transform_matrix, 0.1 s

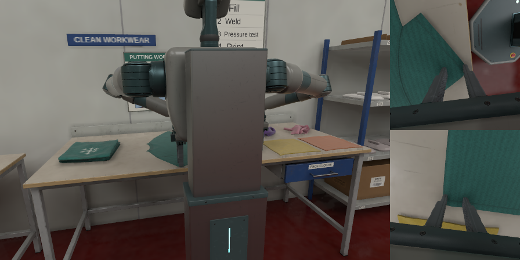R 554 -440 814, 0 0 -100, 100 3 0, 37. L 411 69 814, 0 0 -100, -100 -2 0, 39. Base. Camera -761 202 1285, 95 -17 -24, -18 -98 -2
right matrix: -0.027 1.000 0.004 0.554 1.000 0.027 -0.003 -0.440 -0.003 0.004 -1.000 0.814; gripper: 0.037
left matrix: 0.023 -1.000 0.003 0.411 -1.000 -0.023 -0.003 0.069 0.003 -0.003 -1.000 0.814; gripper: 0.039
base: 0.000 0.000 0.000

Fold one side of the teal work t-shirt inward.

right matrix: -0.027 1.000 -0.005 0.556 1.000 0.027 -0.002 -0.440 -0.002 -0.005 -1.000 0.811; gripper: 0.031
left matrix: 0.023 -1.000 0.002 0.414 -1.000 -0.023 -0.002 0.070 0.002 -0.002 -1.000 0.812; gripper: 0.029
